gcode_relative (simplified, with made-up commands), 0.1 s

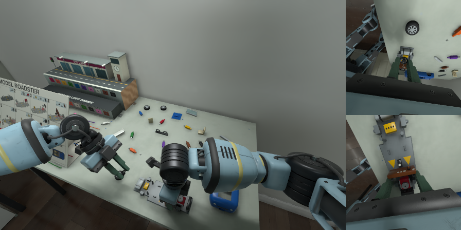R 370 -4 28, -1 0 -100, 93 -36 -1, 58. L 425 169 87, -21 -52 -83, 89 -45 5, 20. Base. Head 0 42. Camera 169 0 575, 74 0 -67, 0 -100 0

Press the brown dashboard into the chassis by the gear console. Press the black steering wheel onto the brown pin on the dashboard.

T1 G91 G1 X0.0 Y0.0 Z0.0 A0.0 B0.0 C0.0 S48.2
T2 G91 G1 X-2.7 Y-27.5 Z-1.7 A-4.5 B2.7 C0.8 S0.0
